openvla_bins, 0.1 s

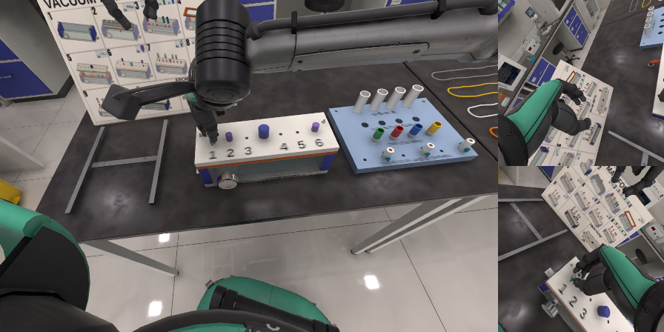R -74 -66 397, 5 54 84, -45 -74 50, 4, tips 15 35 124, 25 56 126, 6 54 125, -10 43 56, -22 41 51. L -202 -272 371, 6 56 83, -60 68 -42, 36, tips 15 -21 124, 24 -72 125, 7 -73 125, -10 -40 66, -22 -39 59. Base. Head 17 46. Camera 1231, -5 -56 -83

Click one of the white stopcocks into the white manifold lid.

128 128 128 128 128 128 0 128 125 129 128 130 128 128 130 128 128 128 128 128 128 128 128 128 128 128 128 128 96 128 128 128 128 128 128 128 128 128 128 128 128 128 128 128 128 128 128 128 128
